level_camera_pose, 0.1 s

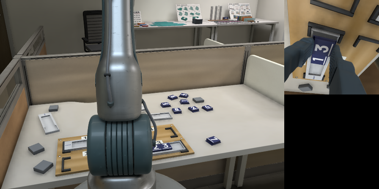R -123 489 805, -23 96 -17, 26 -10 -96, 34. Base. Camera 532, 0 38 93, 100 0 0
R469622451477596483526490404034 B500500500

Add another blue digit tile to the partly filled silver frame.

R469624451477596484526490404027
